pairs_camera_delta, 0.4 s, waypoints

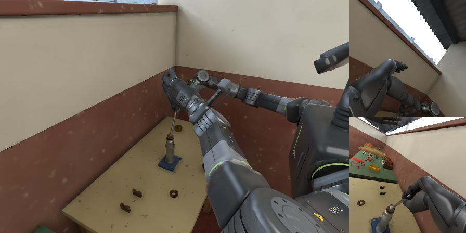R 10 -30 944, -28 96 3, -76 -20 -61, 0, tips 15 39 123, 25 50 125, 5 46 123, -10 43 56, -22 41 51. L 36 -120 641, 17 -46 87, 90 43 5, 96, tips 15 12 123, 21 -106 124, 4 -106 125, -13 -107 122, -28 -104 102. Base. Camera 724, 2 -87 -49

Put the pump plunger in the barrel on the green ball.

R: position x=+2 y=+7 z=+8 rotation rx=-0.1 ry=+0.0 rz=+0.0 thumb thumb_x=+2 thumb_y=+9 thumb_z=-3 index index_x=-3 index_y=-8 index_z=-3 middle middle_x=+0 middle_y=-2 middle_z=-1 ring ring_x=+0 ring_y=+0 ring_z=+0 little little_x=+1 little_y=+0 little_z=+0 | L: position x=+0 y=+0 z=-1 rotation rx=-0.1 ry=-0.1 rz=+0.0 | base forward=+0 left=+0 turn_left=+0.0
